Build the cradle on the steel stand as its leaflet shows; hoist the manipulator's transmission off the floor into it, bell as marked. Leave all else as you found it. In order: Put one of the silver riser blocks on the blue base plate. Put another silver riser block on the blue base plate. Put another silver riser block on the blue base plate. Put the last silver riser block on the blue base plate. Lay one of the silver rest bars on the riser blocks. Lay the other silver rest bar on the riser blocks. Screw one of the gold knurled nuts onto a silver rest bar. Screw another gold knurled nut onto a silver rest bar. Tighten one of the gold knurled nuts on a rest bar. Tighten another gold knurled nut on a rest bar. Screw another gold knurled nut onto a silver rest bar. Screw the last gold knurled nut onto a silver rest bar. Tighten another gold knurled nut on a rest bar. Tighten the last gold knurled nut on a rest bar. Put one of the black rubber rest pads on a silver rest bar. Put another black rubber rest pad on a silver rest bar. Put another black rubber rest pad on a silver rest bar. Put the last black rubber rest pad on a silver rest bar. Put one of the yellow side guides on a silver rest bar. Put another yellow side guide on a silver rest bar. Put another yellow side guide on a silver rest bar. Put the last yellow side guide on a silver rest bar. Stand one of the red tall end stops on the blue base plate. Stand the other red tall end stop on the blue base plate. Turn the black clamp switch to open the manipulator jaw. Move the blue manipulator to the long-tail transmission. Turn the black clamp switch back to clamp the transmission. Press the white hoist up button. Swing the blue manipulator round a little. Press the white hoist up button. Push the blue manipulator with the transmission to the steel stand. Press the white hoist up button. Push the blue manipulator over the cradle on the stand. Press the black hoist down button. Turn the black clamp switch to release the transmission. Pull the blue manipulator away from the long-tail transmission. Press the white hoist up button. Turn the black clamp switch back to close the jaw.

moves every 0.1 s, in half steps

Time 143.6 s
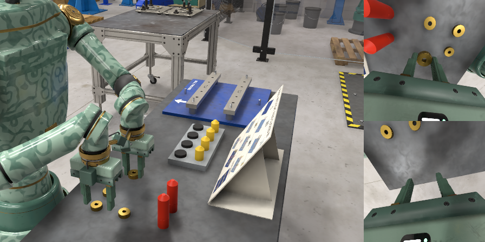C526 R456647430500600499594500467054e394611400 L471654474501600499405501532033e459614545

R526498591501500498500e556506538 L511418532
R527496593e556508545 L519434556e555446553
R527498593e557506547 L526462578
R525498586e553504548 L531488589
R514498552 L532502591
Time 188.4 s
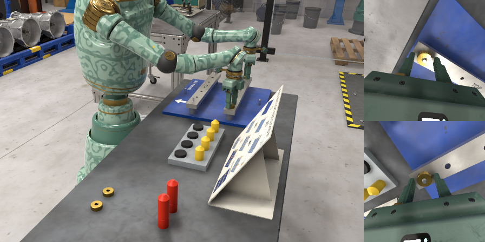C526 R559660614500600500548500588045e490605592 L592660712500600500512500401045e524610739

R500498500498394499500 L500498500500400500500
R500498500500392500500 L500498500500398500500
R498500499500392500500 L498498499500400500500
R498500499500400500500 L498500499500402500500
R497498501500438500500 L497500501500400500500
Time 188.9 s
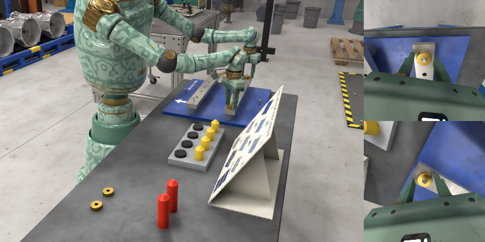C526 R559660614501600500450501587045e490605591 L592660712500600500589500454045e524611738

L497500501500408500500
L500498500501442498500
R500500500
L500498500500498500500
R500498500500500500460 L498498499500500500460
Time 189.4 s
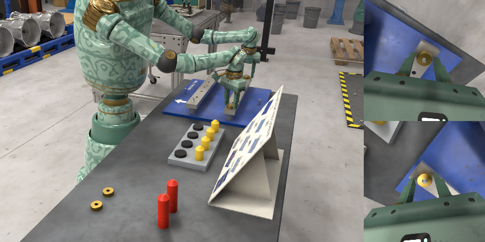C526 R560660614501600500443501582045e490605591 L592660712501600500600499497045e524612737

R500498500500500500460 L498498499500500500460
R497498501500500500461 L499498502500502500460
L499498502500502500490
R498498499500508500500 L499498502500508500490
R498498499500544500500 L499498502500546500490
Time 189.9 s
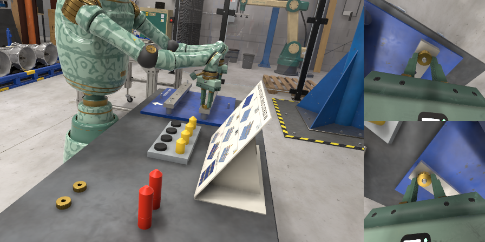C522 R537598547501600500436501577031e471543516 L558598648501600500600499505031e487550665

R498498499500584500500 L499498502500586500500
R498498499500602500500 L499498502500604500500
R498498499500604500500e502498496 L499498502500608500500
R498498499500604500500 L499498502500608500500
R498498499500604500500 L500498500500608500500
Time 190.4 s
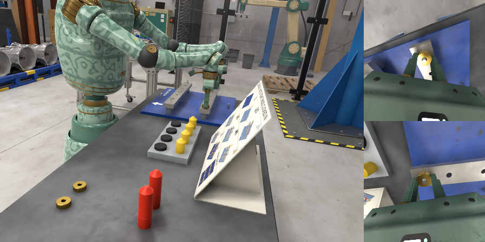C522 R537598547500600500521500598031e471543516 L558598648500600500564500423031e488549667

R498498499500606500500 L500498500500608500500
R500498500500610500500 L500498500500608500500
R500498500500612500500 L500498500500608500500
R500498500500608500500 L500498500500608500500
R500498500500604500500 L500498500500608500500
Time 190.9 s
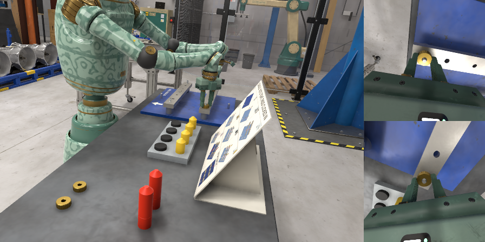C522 R537598547500600500594500535032e470544517 L558598648500600500467500406031e488548668

R499498502500598500500 L500498500500610500500
R500500500500564500500 L497498501500612500490
L498498499500612500490
L498498499500610500490
L500498500500602500490
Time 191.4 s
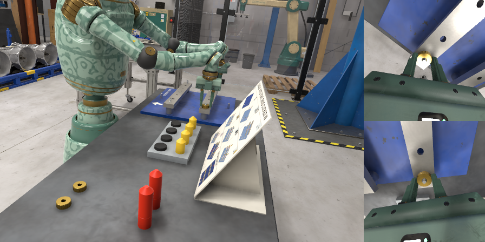C522 R537598547500600501599500488033e470544517 L558598648500600500402500480033e488547669

L499498502500564500490
L499498502500524500490
L500498500500506500490
hold
hold
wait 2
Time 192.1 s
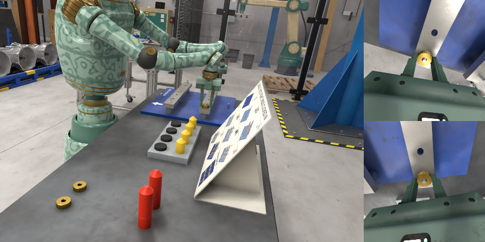C522 R537598547500600500599500488033e470544517 L558598648500600500400500509033e488547669

R500500500498500499521 L498498499500500500521
hold
hold
hold
R498476499 L500476500
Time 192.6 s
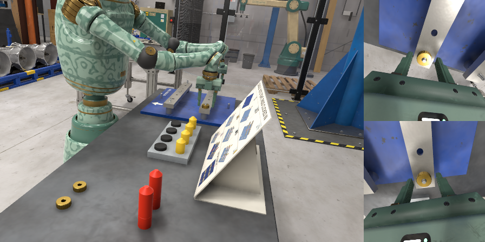C522 R537598547500600500599500488054e470544518 L558598648500600500400500509054e488547669

R498434499 L498434499
R483420489 L486418484
R455438470500502500500e485500434 L466438456500502500500
R432466454502504501500 L451466432
R423490445501504503500 L443488419499502502500
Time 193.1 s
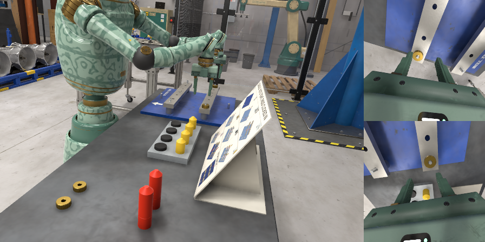C522 R528583541501600500599499487054e467544504 L552583639501600501400501510054e489544672

R417502442501504503500 L439500417499504502500
R415504443501504503500 L437504416
R416504444 L437502416499502502500
R415504443498504504500 L438502414499504502500e502510474
R415504443 L438502414e506510467
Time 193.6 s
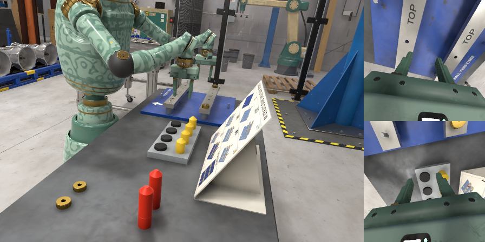C522 R506583525502600500598498483054e451546480 L535583616501600500401501513054e488547668

R416504444501504503500 L439502417499502502500e507508465
R415504443 L439502417499504502500e508506462
R416504441501504503500 L439500417e509504455
R435504456 L441500418499502502500
R470502480 L441502418499504502500
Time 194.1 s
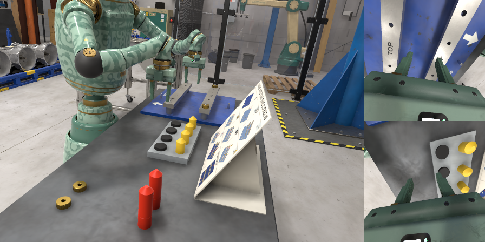C522 R485584510501600500598499480054e430544464 L518584593500600500401500515054e491548657

R493500496499500502500 L441502418
L441502418498504499500e501506437
L440500420e496508433
L438502419499504502500e495504430
L441502418e493500427
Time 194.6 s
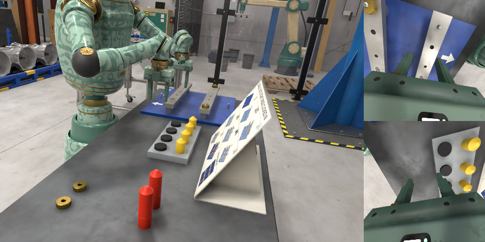C522 R484584510501600500598499480054e430544464 L502585570500600500402500519054e491549639

L441500418498502499500e487500424
L453498438498502499500e487500442
L477500470
hold
hold
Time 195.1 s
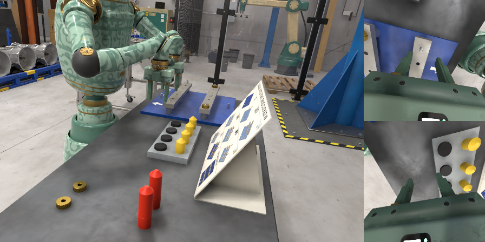C522 R484585510500600500598499480054e430544464 L493585557500600500402500520054e489549626

hold
hold
hold
B500498500
B499494500
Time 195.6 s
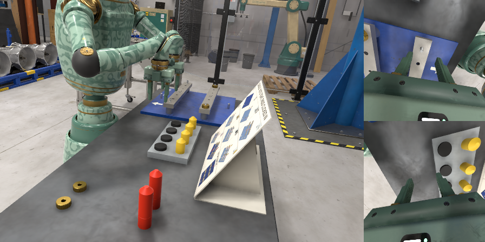C522 R484584509500600500598500480054e430544463 L493585557500600500402500520054e489549626

R498500499 L498498499 B499490500
B499486500
B498481500
B497477499
B497474499
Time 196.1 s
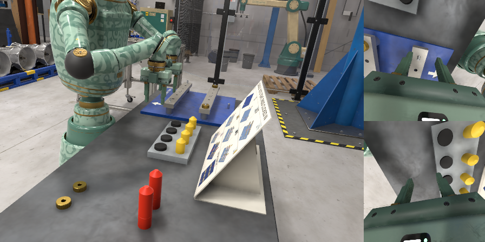C522 R481585501500600500598500479054e427544455 L490585548500600500402500520054e486549618

B497470500
B496466500
B496463499
B496459499
B495456500
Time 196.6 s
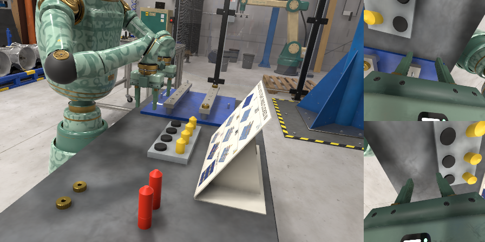C522 R475584482500600499598499479054e420544436 L484585529500600499402500520054e480549599

B495455499
B495452499
B494450500
B494448499
B494446499
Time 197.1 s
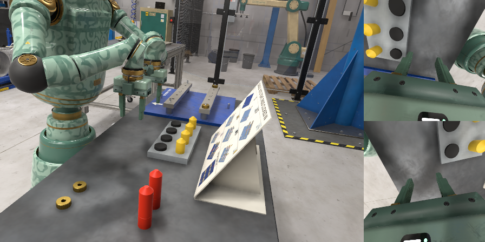C522 R466585455500600500598499479054e412544409 L475585502500600500402500520054e472549572

B494446499
B494445499
B494444499
B494444499
B494444499
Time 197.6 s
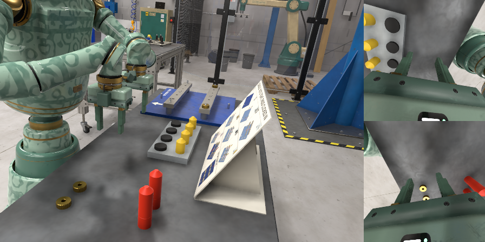C522 R456585425500600500598499479054e401544380 L466585472500600500402500521054e463549542

B494446499
B494446500
B495447500
B495449499
B494452499
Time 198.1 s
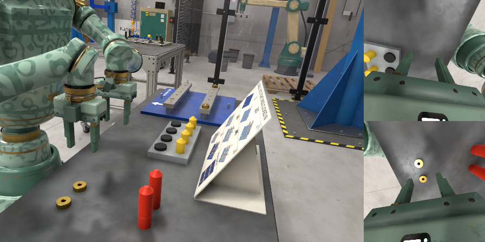C522 R447585396500600500598500478054e392544351 L456585443500600500402500521054e453549514

B495453499
B495455499
B495459499
B496461500
B496465500
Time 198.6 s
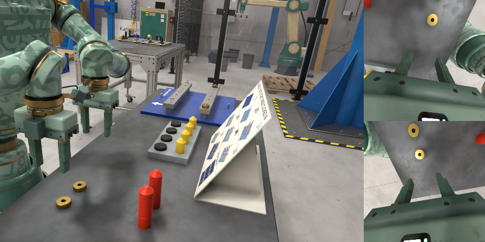C522 R439585373501600500598499478054e384544328 L448585420500600500402500521054e446549490

B496468499
B497471499
B498475500
B498479500
B498484500
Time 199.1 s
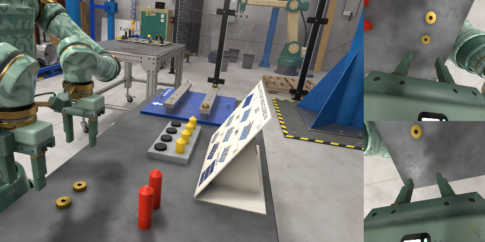C522 R434585358500600500598500478054e379544313 L444585405500600500402500521054e441549476

B499488500
B499492500
hold
hold
hold
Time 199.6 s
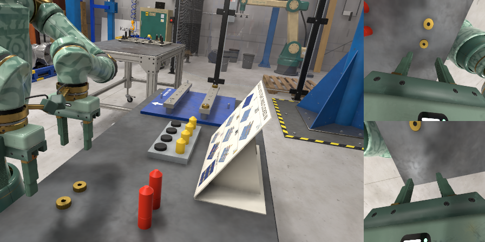C522 R432585355500600500598499478054e378544310 L442585402500600500402500521054e440549472

hold
hold
L500540500
L501582503
L501596503
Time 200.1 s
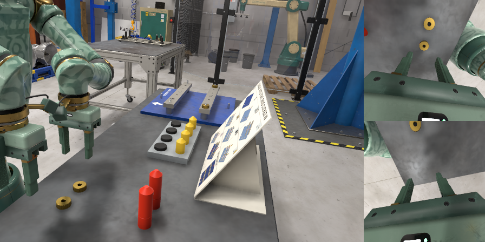C522 R433585355500600500598500478054e378544310 L443594402500600500402500521054e435555473

L499596502
L499586502
L500570500499502497500
L498548499e478520500
L497528501
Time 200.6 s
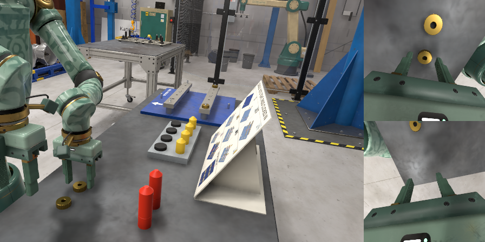C522 R433585355500600500598499478054e378544310 L443615402500600500402500522054e427564473

L499514502
hold
hold
L500498500500500500460
L500498500500500500460
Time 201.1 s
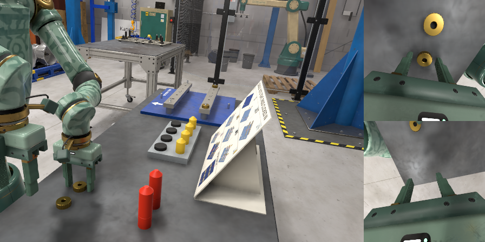C522 R433585355500600500598499478054e378544310 L443617403501600500402501522045e426564473

L500498500500500500460
L498500499500500500490
L498492499500500500490
L499456502500500500490
L499418502
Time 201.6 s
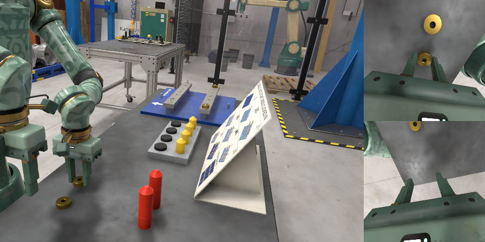C522 R433585355500600500598500478054e378544310 L443610403501600500402501522033e427564473

L500402500
R501498507 L500398500
R509500539 L500400504
R516500574 L503402515
R521498591 L510418541e560426537
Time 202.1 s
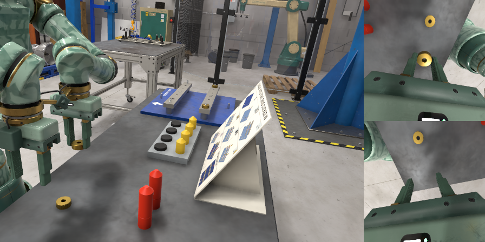C522 R435585366500600500598500478054e384545314 L443584405501600499403501522033e440550474

R521498591 L513442567e550440564
R522500592 L517468585e530468583
R520500584 L519490595e511492593
R511498553 L520502598e498502596
L519506591e491504588
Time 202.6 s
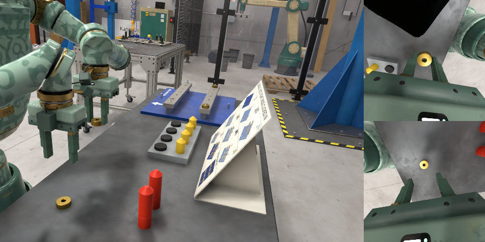C522 R440585386500600499598500478054e400547328 L449579429501600499402501522033e446543497

R497498501503500499500 L510502555e492502554
L502500519
hold
hold
R500540500
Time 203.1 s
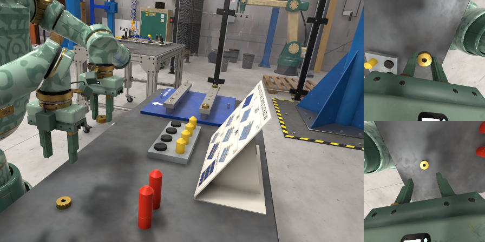C522 R440586385501600500598499478054e400547327 L449579434501600500402501522033e445543503

R499582497e459564524
R497598496e450572531
R498596499498502499500e453560530
R498582499e462544526
R498568499
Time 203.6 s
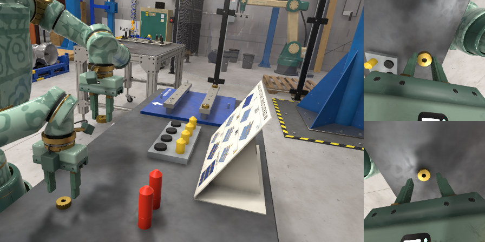C522 R440611385500600499597500477054e389563335 L449579434501600500402501522033e445543503

R498550499
R498528499
R498512499
hold
R500500500
